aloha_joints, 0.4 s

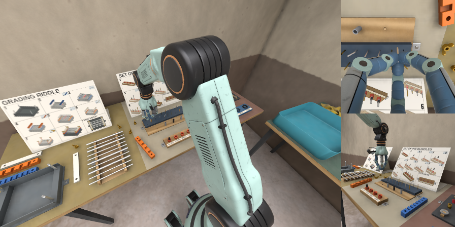R joints 6 22 93 2 55 -57, 502 -51 117, 1 0 -100, 64 76 1, 0, tips 0 -7 146, 7 4 147, -7 3 146. Torso joints 238. Base. Camera 39 160 638, 56 -44 -71, -62 -79 0
[0.103, 0.383, 1.618, 0.027, 0.965, -0.987, 0.00, 0.000, -0.007, 0.146, 0.007, 0.004, 0.147, -0.007, 0.003, 0.146, 0.238, 0.000, 0.000, 0.000]

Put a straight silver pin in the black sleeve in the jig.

[0.173, 0.177, 1.963, 0.045, 0.835, -1.071, 0.00, 0.000, -0.003, 0.143, 0.000, 0.000, 0.143, 0.000, 0.000, 0.142, 0.237, 0.000, 0.000, 0.000]
